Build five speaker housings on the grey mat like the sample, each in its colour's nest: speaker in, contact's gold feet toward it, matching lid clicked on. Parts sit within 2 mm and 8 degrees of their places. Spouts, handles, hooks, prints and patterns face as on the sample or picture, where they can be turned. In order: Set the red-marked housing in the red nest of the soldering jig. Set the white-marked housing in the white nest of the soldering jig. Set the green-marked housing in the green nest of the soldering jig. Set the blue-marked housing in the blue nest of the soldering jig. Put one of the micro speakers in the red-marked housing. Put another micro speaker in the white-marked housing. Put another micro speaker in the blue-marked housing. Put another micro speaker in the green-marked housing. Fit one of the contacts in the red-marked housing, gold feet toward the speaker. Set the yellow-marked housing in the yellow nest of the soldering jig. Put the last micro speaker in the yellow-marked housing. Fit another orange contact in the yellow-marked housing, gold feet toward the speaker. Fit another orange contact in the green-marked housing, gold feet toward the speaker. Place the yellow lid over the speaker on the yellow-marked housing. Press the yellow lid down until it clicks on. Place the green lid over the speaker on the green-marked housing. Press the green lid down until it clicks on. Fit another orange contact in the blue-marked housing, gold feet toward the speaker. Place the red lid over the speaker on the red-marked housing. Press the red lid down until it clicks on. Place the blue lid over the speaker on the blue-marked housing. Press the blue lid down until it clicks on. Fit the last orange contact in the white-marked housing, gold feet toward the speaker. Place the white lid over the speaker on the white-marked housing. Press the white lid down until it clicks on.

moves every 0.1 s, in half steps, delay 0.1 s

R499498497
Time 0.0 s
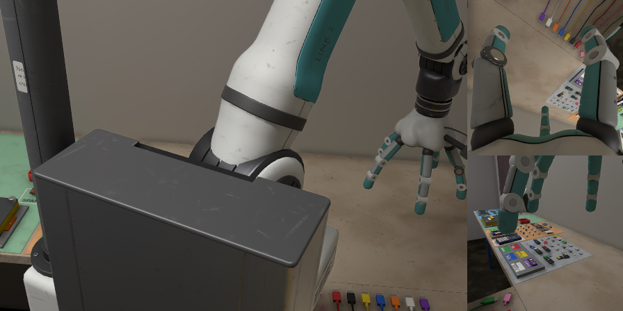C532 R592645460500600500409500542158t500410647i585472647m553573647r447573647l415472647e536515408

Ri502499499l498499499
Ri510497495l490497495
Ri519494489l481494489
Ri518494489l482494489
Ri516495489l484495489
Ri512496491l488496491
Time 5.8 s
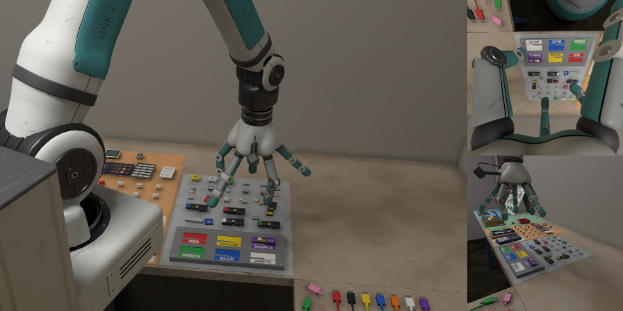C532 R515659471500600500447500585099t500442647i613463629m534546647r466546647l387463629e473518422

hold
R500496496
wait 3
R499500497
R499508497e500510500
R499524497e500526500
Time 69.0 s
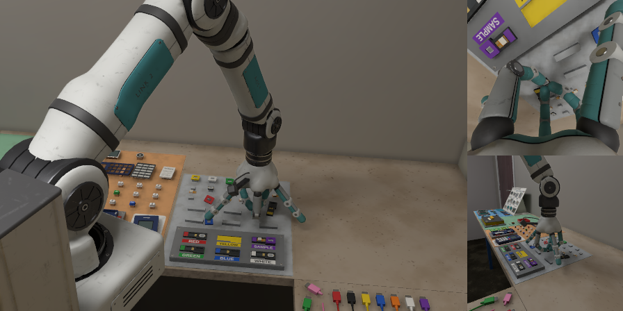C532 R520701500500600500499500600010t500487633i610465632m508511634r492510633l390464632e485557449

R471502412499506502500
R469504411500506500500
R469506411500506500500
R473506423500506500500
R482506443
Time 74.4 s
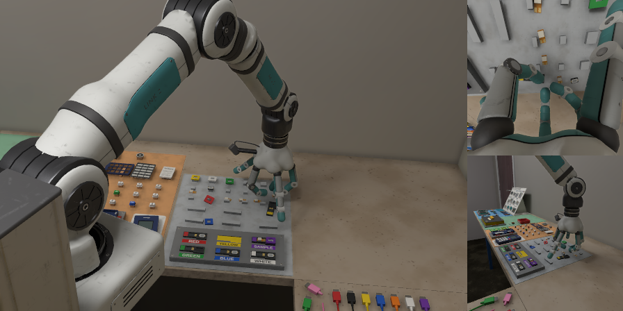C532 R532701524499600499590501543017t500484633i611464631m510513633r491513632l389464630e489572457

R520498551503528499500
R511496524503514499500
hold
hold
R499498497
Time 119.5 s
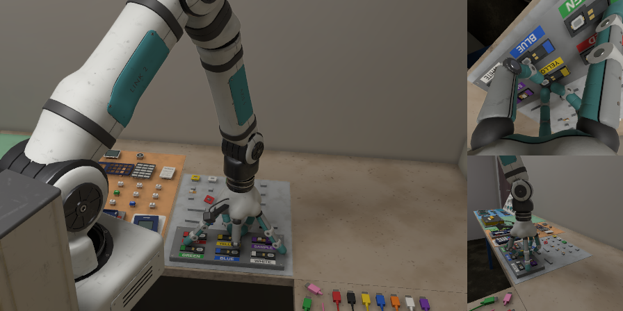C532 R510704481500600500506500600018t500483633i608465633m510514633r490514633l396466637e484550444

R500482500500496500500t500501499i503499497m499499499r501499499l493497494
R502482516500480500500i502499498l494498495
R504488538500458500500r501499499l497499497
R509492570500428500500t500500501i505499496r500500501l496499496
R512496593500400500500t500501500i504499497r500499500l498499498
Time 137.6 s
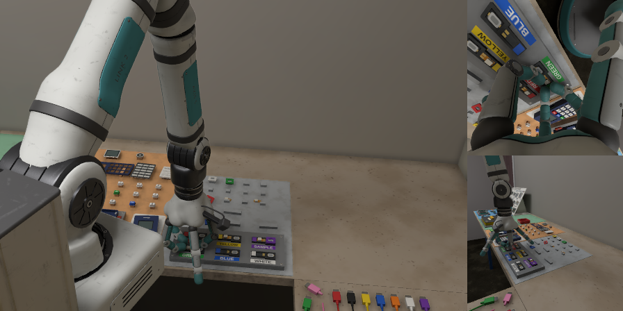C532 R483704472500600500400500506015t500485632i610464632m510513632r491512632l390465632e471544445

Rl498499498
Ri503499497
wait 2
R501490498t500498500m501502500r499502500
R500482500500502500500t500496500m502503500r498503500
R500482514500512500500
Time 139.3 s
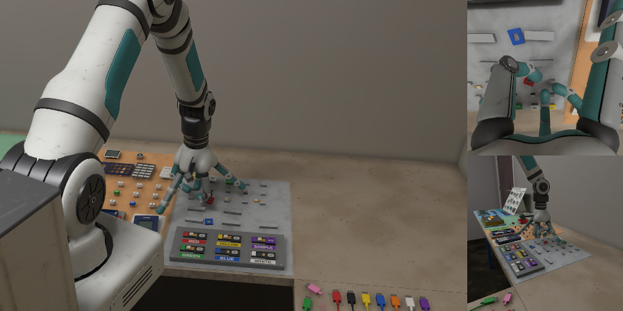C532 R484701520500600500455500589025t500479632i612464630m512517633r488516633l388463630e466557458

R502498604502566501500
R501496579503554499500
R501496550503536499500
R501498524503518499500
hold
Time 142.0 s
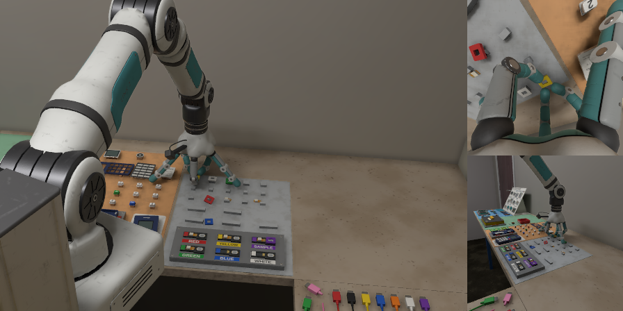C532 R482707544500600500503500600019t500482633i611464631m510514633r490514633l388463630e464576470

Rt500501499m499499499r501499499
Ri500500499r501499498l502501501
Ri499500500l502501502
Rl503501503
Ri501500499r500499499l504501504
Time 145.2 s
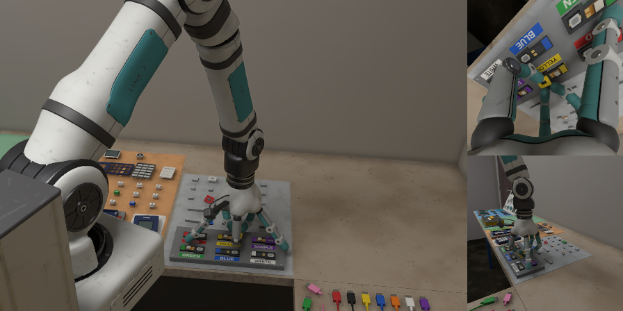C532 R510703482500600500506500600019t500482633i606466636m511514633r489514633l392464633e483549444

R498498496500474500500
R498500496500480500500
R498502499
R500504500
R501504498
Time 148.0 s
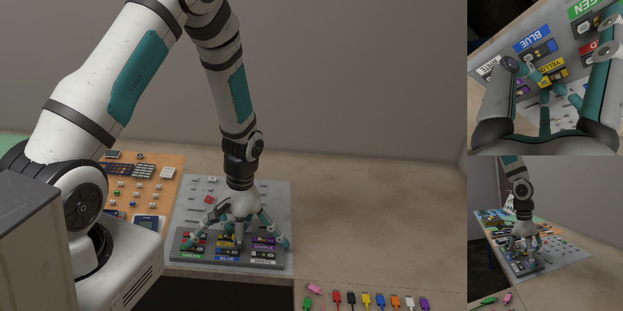C532 R510704481500600499494501600025t500479633i606466635m513516633r487516633l392464633e483550444

Ri494502505
Ri502499500l498500499
Ri506498496m499500500l497499497
Ri509497493
Ri508497494l497499497
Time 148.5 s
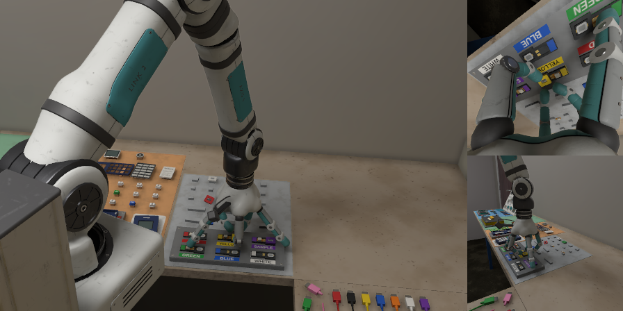C532 R510703481500600500493500600025t500479633i604466637m513516633r487516633l391465633e483549443

R501498498t500502500i505498495m498499500r502498500l496499496
R503496495t500505500i503499497m497496500r504496500
R504496493t500505500m497496500
R503498495t500505500m497495500r504495500
Rt500501499m500499499r501499499
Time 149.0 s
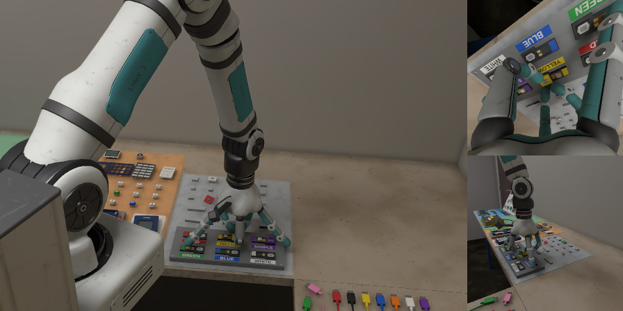C532 R510702481500600500493500600017t500483633i610464632m510514633r490513633l391465633e483549443

R501500498t500502499i501500499m499498499r501498499l498499498
Rt500501500i503499497m499499500r501498499l496499496
R499504497t500501500m499500500r501499500l497499497
R499508497i502499498m499499500r501499500l498499498
R501510498t500501499i500500499m499499499r501499499l499500499
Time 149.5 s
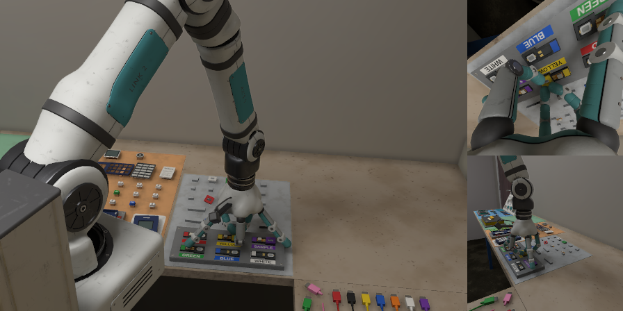C532 R510703480500600500494500600011t500486632i610464632m508511633r492510632l391465633e483549443

R501510498i499500501
R499510497l500500499
R499512497t500500501
hold
hold
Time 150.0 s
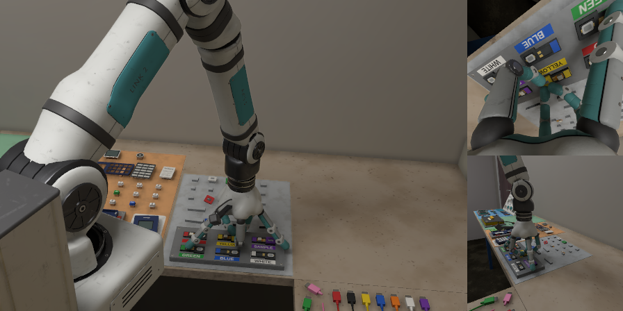C532 R511704481500600500493500600008t500487630i610464632m508510630r493509630l395466636e484551444

Ri499501501l496499497
hold
hold
hold
hold
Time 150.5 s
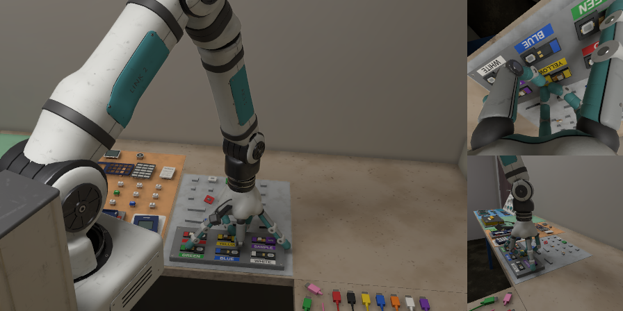C532 R511704481500600500493500600008t500487630i610464632m508510630r493509630l392465634e484551444

R499496494
R498484499t500498502i500500499m501502502r499502502l499499499
R499480516501502498500t500495501i502499498m503505501r496505501l497499497
R497482538t500493501i504499496m504506501r495507501l496499496
R497490572500504500500
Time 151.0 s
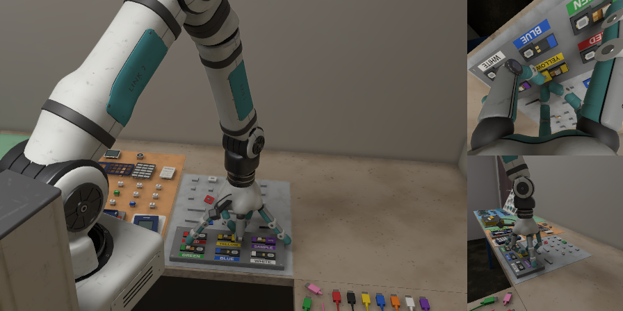C532 R510702483500600500494500600015t500484632i610464631m509513632r491512632l391464632e483549443

R494496598t500496500l496499496
R493498610502506501500l498499498
R493498610502506501500
R495498608500506500500
R493498610500504500500l496499496
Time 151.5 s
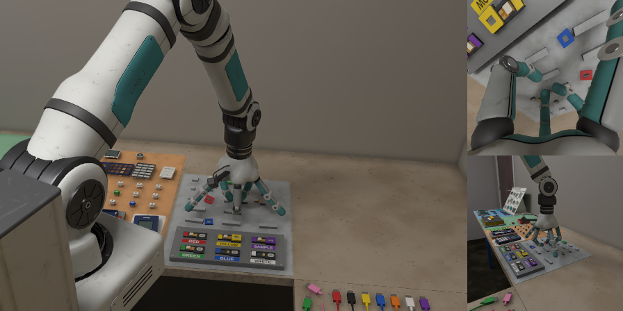C532 R509701511500600499499501600025t500479633i613464629m512516633r488516632l391465632e479557453

R493498610503504499500
R495498604503506499500
R496498581
R497498553502502501500
R499498523
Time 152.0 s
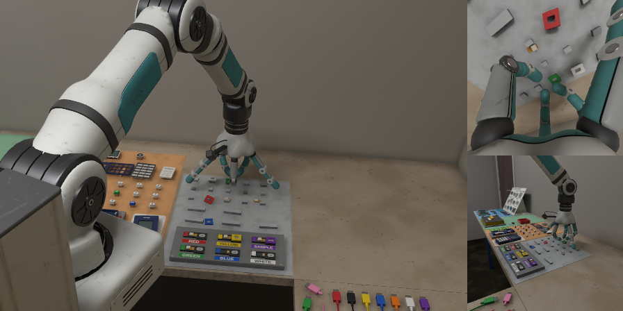C532 R508701537500600499503501600025t500479632i613464629m512516633r488516633l390465632e477573464

R501498506
hold
hold
hold
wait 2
R494508506500502500500
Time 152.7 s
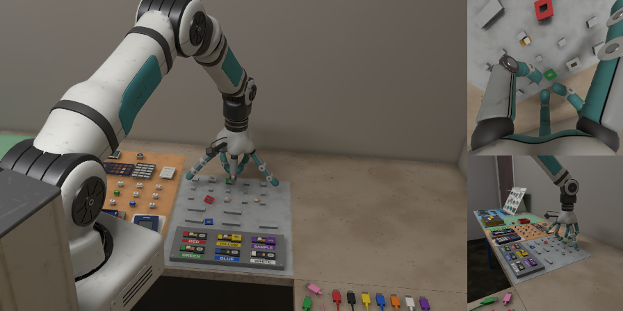C532 R507701539500600500503500600025t500479632i613464629m512516633r488516633l390465632e477575465

R487518513
R489520510500502500500
R496514502
R499512497
R500510496
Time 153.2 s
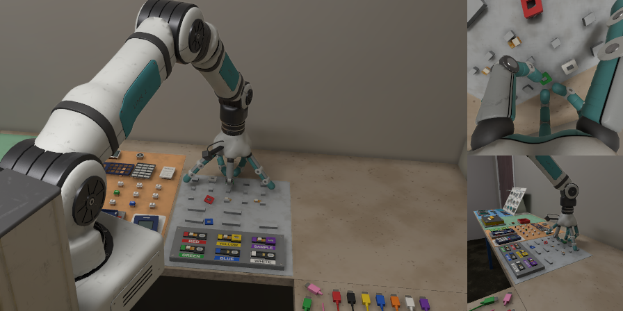C532 R506705542500600500505500600025t500479632i613464629m512516633r488516633l390465632e476579467

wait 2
R501498498
hold
Rt500502500m499499500r501499500l497499497
Rt500505500m497496500r503496500
hold
Rt500505500m497496500r503496500
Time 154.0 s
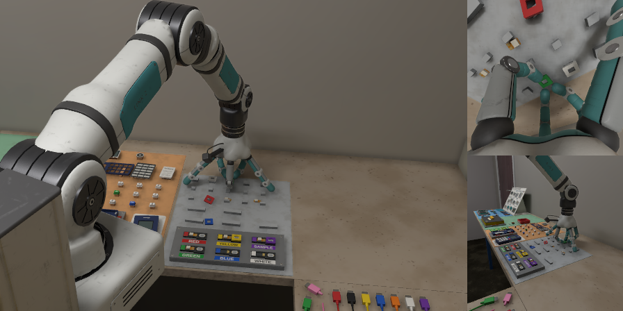C532 R506707542500600500505500600022t500481632i613464629m511515633r489515633l390465632e476580467

Rt500501499m499499499r501500499
Ri498500502r501499498l499499499
Ri497501503r501499498
Ri496501503l501500500
Rt500502499i495502504
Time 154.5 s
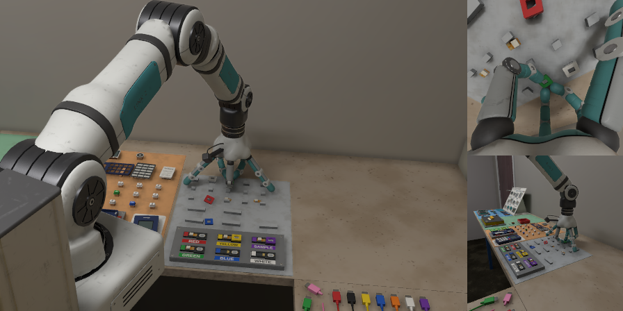C532 R506707541500600500505500600018t500482633i611464630m510514633r490514632l390464632e476580467

hold
Rm500499499r500499500l503501502
R499496497
R499488497i499500502l502501502
R500480496
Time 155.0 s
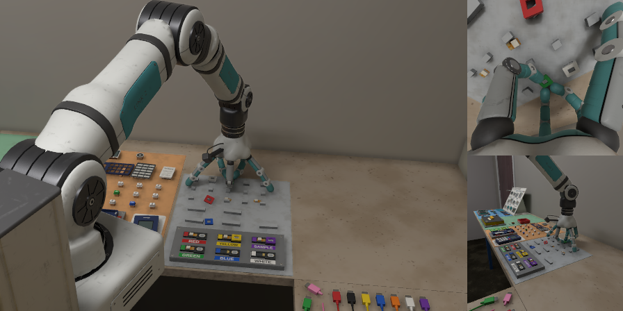C532 R505707541500600500505500600018t500483633i607466634m510514633r490514633l393465634e476580467

R497472482
R493470462
R487476435i501500499r501499499l501500501
R482490413
R481498404500502500500
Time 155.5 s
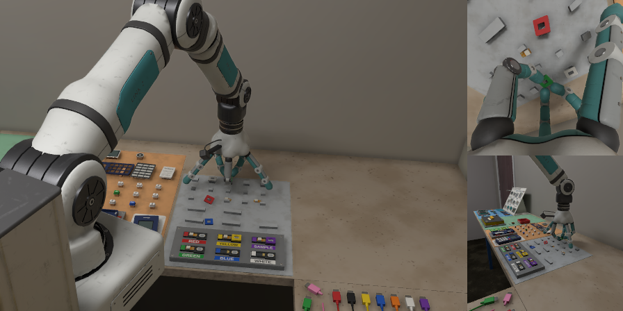C532 R504701534500600500505500600019t500483633i606466635m510514633r489514633l394466635e475569463

R482498403i499500500
R480498402
R479500403
R479502403
R481502404
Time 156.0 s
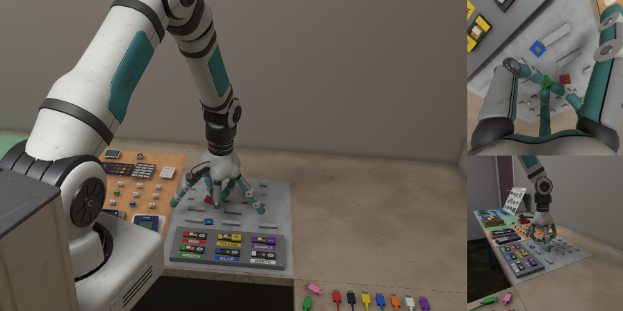C532 R498701508500600501506499600019t500483633i605466635m510514633r490514633l395466635e474555454

R481502404
R479504403
R480506402
R481506407500502500500
R484504428
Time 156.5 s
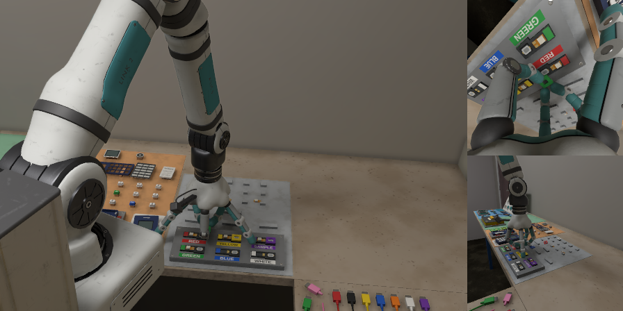C532 R492702482500600500506500600019t500483633i605466635m510514633r490514633l395466635e474546445

R491502451
R496500476
hold
R499498497
hold
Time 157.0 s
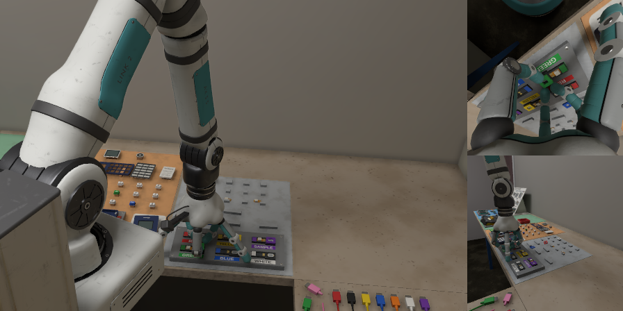C532 R490703471500600501506499600018t500483633i605466635m510514633r490514633l395466635e474544442

hold
hold
hold
R501500498
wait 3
R500498496500508500500
R500498496500516500500
R502500497500512500500
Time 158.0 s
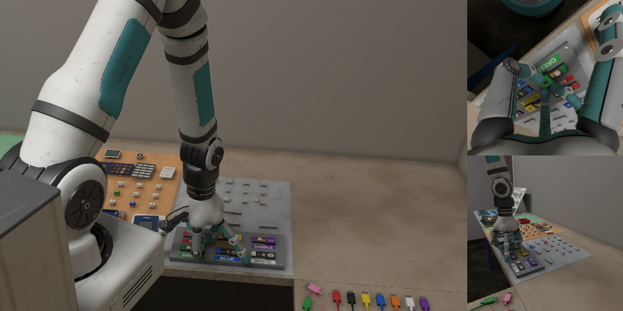C532 R490703471500600500510500599018t500483633i605466635m510514633r490514633l395466635e474544442

R502502497
R501504498
R499504497
hold
hold
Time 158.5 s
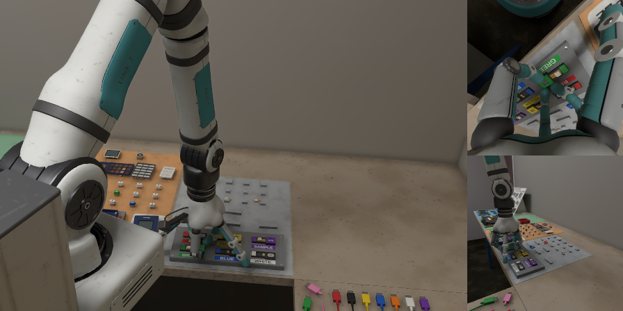C532 R490704471500600500514500599018t500483633i605466635m510514633r490514633l395466635e475544443

hold
Rt500501499m500499500
Rt500500499m499500500r500499500
Rt500499500m500501500r500501500
Rm501501500r499501500
Rt500498501i501500499m502502500r499502500l499500499
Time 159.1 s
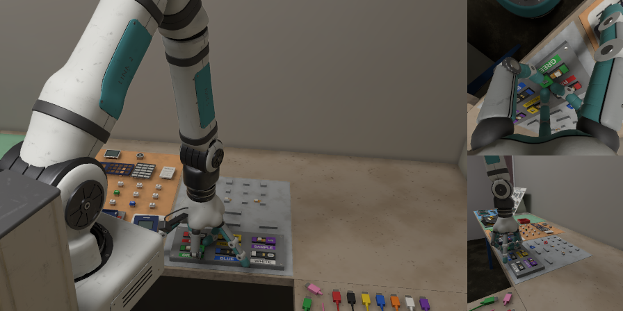C532 R490704470500600500514500599019t500482632i605466635m510514633r490514633l395466635e475544443

Rt500497500i504499497m502502500r498503500l496499497
Ri505498496l494498495
hold
Ri504499497l496499497
hold
hold
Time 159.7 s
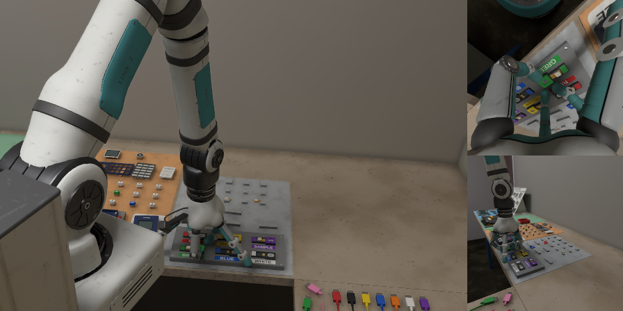C532 R490704470500600500514500599025t500479632i612464630m512517633r488517633l388464630e475544443

R501494498l499500499
R501490498l498499498
hold
R499496497
Rl500500499
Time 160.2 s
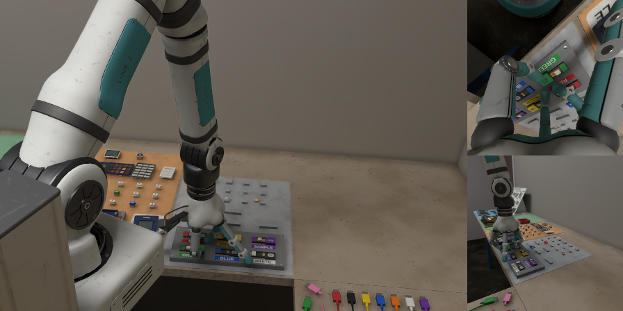C532 R490703470500600500514500599025t500479632i613464629m512517633r488517633l387463629e474543442

hold
Rt500502500m499498500r501498500
R500498496t500505500m497496500r503496500
R499498494m497496500r503496500
R499498494t500505500m497495500r503496500l499500500
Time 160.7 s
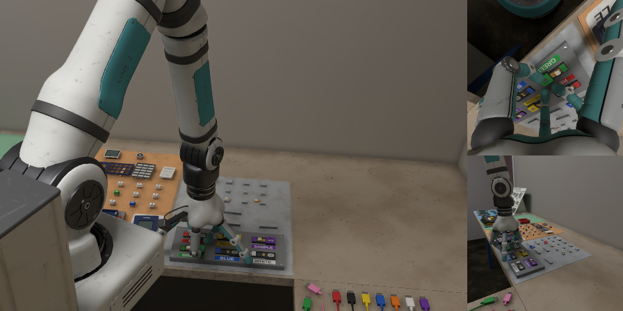C532 R490703470500600500514500599020t500482632i613464629m510514633r489515633l388464629e474543442

Rt500505500m497496499r503496499
Rt500501499i499500501m499498499r501499499l500500501
R501500498t500501499i497501502m499499499r501498499l504501504
R501504498t500501500i500500499m499499500r501498500l501500501
R499508497i499500500m499499500r501499500l501500501
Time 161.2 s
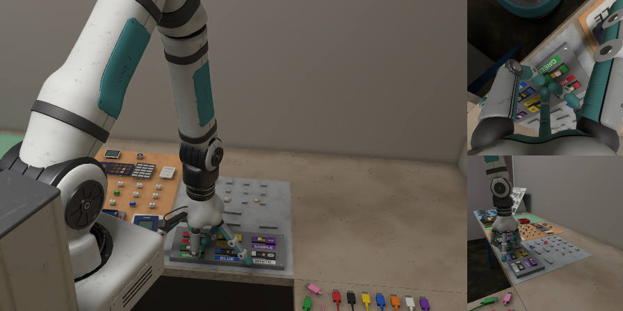C532 R490703470500600500514500599011t500486632i611464631m508510632r492511632l388464630e474543442

R499510497t500501500i499500501l501500501
R501510498t500500501i502499499l499500499
R499512497t500501500i501500500r501500500
R499512497i498501502l501500500
Rt500499501i497501502l501500501
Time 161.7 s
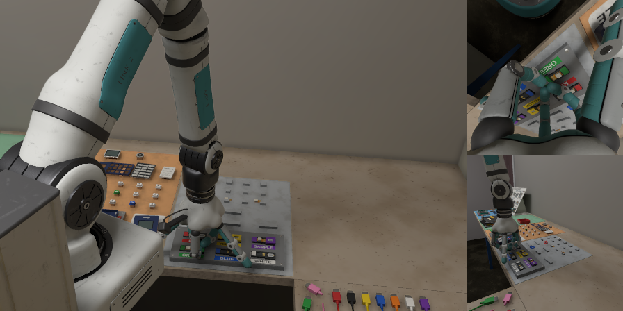C532 R490704470500600500514500599006t500489631i612464630m507508631r493509631l389464631e475544443

R499512497i498501502l501500501
Ri497501503
hold
Ri498500501
R499508497i501500499
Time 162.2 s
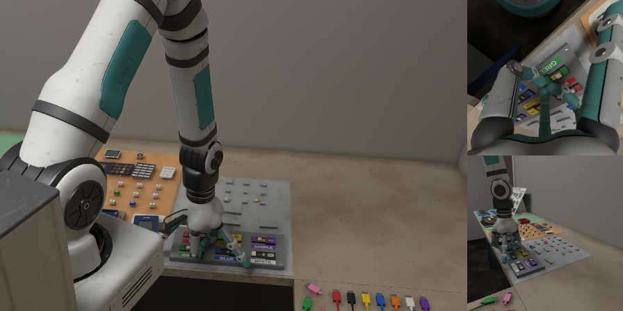C532 R490704470500600501514499599006t500488630i608465634m507508630r493509630l391464633e475545443

R499496497t500499502i503499497r500501502
R499482497t500498502i507498494m501503502r499502502l498499498
R499472497t500497501i506498495m502503501r499502501l496499497
R500468500t500498501i507498494r499502501
R497468515499502502500i503499497
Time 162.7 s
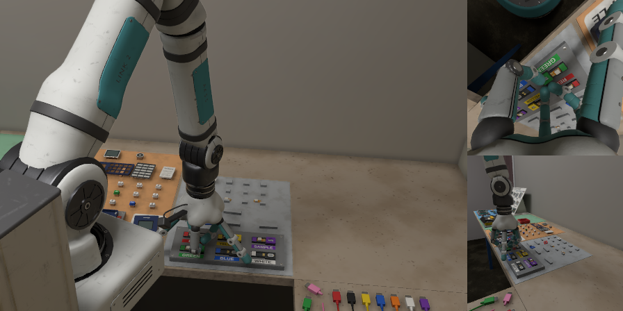C532 R489700470500600500514500599011t500486632i611464631m508511632r492511632l389464631e473542441

R496472536501506503500
R494484565501508506500
R490494586500510507500i502499498
R488500599502512508500
R488500599503512507500i502499498
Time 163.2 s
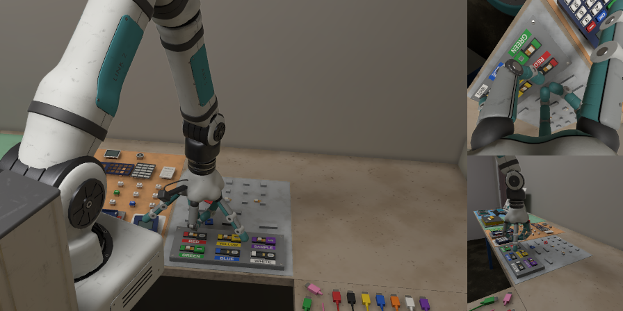C532 R488696486496600500521501598013t500485633i612464630m509512632r491512633l387463629e470542443

R488498599503512507500
R487496598505512508500
R489498598503512509500
R489498598503512509500
R488498599505512508500
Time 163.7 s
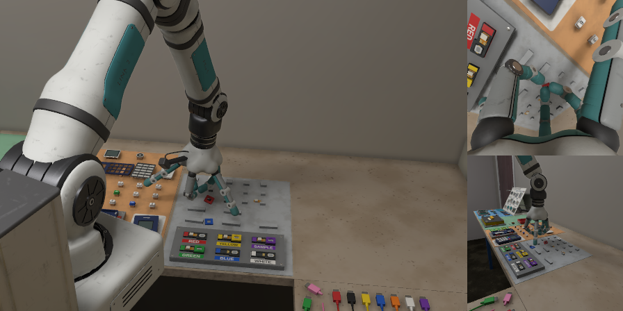C532 R484696514489599503532501595013t500485633i613463629m509512632r491512633l387463629e469551453

R488498599505512508500
R489498598505512508500
R489498598506512506500
R489498598506512506500
R490498593505512508500
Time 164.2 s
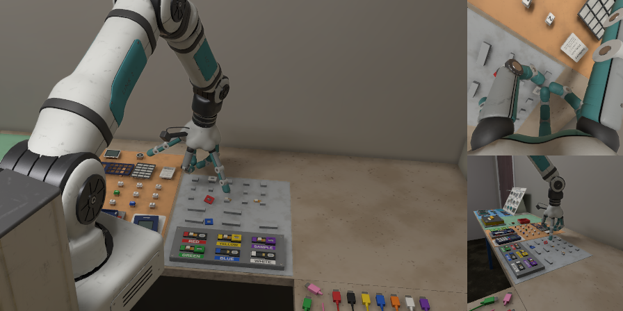C532 R481696542483598508542500591013t500485633i613463629m509512632r491512633l387463629e468565463

R491498573504508505500
R493498548503506502500
R498498522
hold
R502496497502500501500
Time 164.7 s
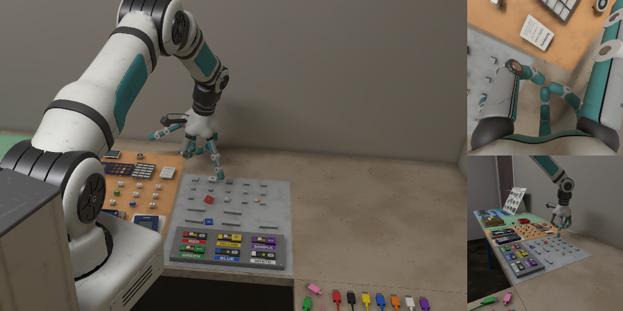C532 R479696557481598510548500588013t500485633i613463629m509512632r491512633l387463629e468577469

hold
hold
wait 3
R509498475
R517498451
R521500442
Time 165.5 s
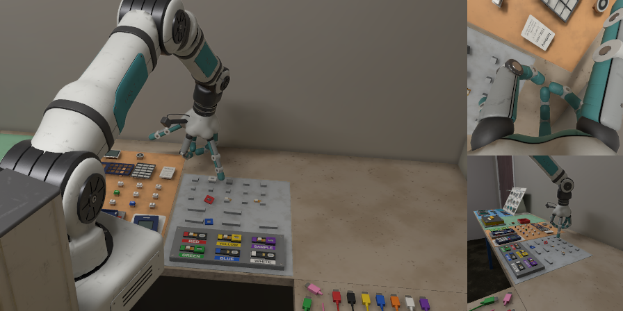C532 R480696555480597511548500588013t500485633i613463629m509512632r491512633l387463629e468575468

R520506446
R513520465
R504532486
R501528498
R500516500
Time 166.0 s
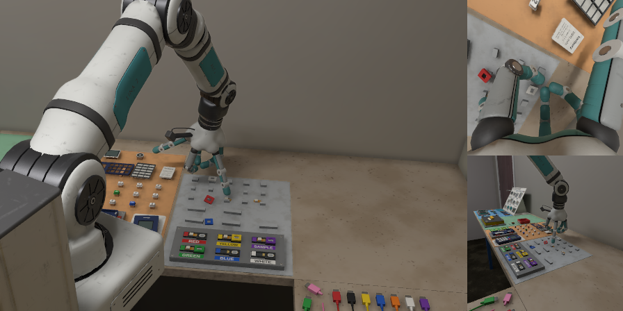C532 R483700545480597511548500588013t500485633i613463629m509512632r491512633l387463629e471571466

R501504498
hold
R501500498
R499500502
R497500501
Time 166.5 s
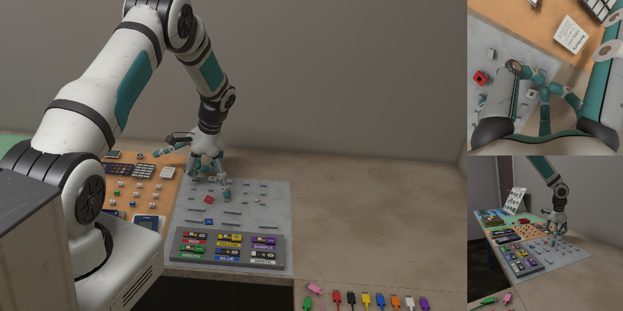C532 R483703545481598510548500588013t500485633i613463629m509512632r491512633l387463628e471573466

R494498498
R489498498l502501502
R487498499
R489498498l503500503
R492498497
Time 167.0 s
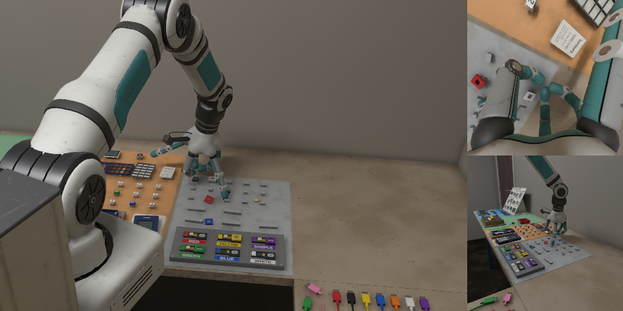C532 R481703545481598510548500588013t500485633i613463629m509512632r491512633l386463628e470573467

R497496498
R499492497l502500502
R501482498l501500501
R501474498l501501501
R501480498l500501500
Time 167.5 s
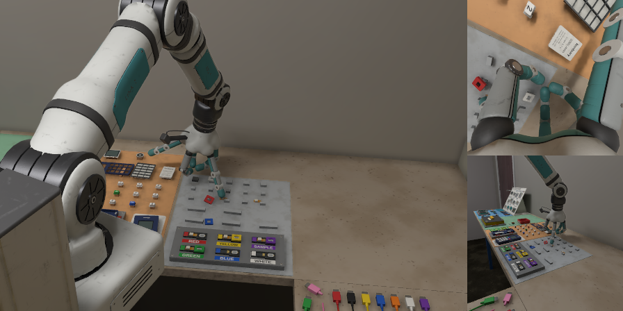C532 R480701545481598510548500588013t500485633i613463629m509512632r491512633l388463630e469571466

R502492497l499500499
hold
hold
hold
R513498484499496497500
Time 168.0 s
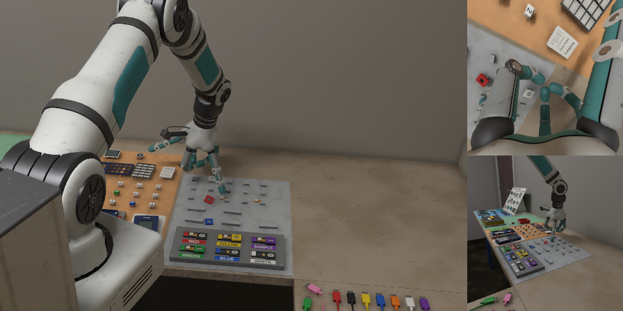C532 R480699545480597511548500588013t500485633i613463629m509512632r491512633l387463629e469570466

R528498468497490493500
R549498446494484487500
R564498430492478483500
R571502420491476480500
R569506423493476481500
